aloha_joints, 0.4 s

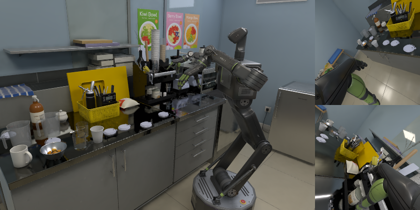R joints 88 117 -81 101 111 -42 -29, 356 -602 329, 36 -7 -93, 93 8 35, 65, tips 15 -8 124, 15 101 125, 6 43 74, -10 40 66, -21 39 59. L joints 109 63 -78 124 81 -91 60, 428 230 389, 0 0 -100, -100 0 0, 96, tips 15 12 123, 21 -106 124, 4 -106 125, -13 -107 122, -28 -104 102. Torso joints 473. Base. Camera 779 1414 707, -13 -93 -33, -99 13 2
[1.895, 1.103, -1.363, 2.166, 1.410, -1.582, 1.050, 1.00, 0.015, 0.012, 0.123, 0.021, -0.106, 0.124, 0.004, -0.106, 0.125, -0.013, -0.107, 0.122, -0.028, -0.104, 0.102, 1.544, 2.044, -1.407, 1.768, 1.941, -0.737, -0.499, 0.68, 0.015, -0.008, 0.124, 0.015, 0.101, 0.125, 0.006, 0.043, 0.074, -0.010, 0.040, 0.066, -0.021, 0.039, 0.059, 0.473, 0.000, 0.000, 0.000]

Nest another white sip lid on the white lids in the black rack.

[1.904, 1.066, -1.364, 2.168, 1.409, -1.599, 1.082, 1.00, 0.015, 0.012, 0.123, 0.021, -0.106, 0.124, 0.004, -0.106, 0.125, -0.013, -0.107, 0.122, -0.028, -0.104, 0.102, 1.559, 2.036, -1.431, 1.728, 1.971, -0.742, -0.545, 0.68, 0.015, -0.008, 0.125, 0.015, 0.101, 0.126, 0.006, 0.043, 0.074, -0.010, 0.040, 0.066, -0.021, 0.039, 0.059, 0.473, -0.002, 0.073, 0.141]
